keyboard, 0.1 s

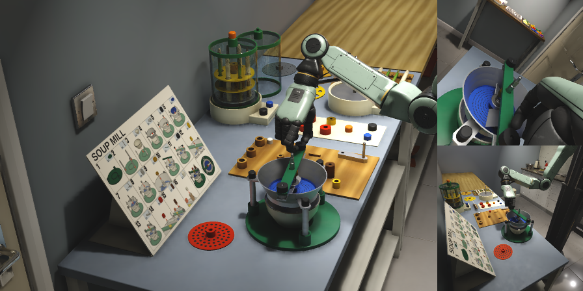R 158 891 1544, -1 100 -3, -58 -3 -81, 15, tips 22 32 129, 23 80 130, 8 52 89, -13 49 80. Base. Camera 1059, -3 49 87, 100 6 0

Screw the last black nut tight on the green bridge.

> x2 thumb 0 2 0 index 0 -3 0
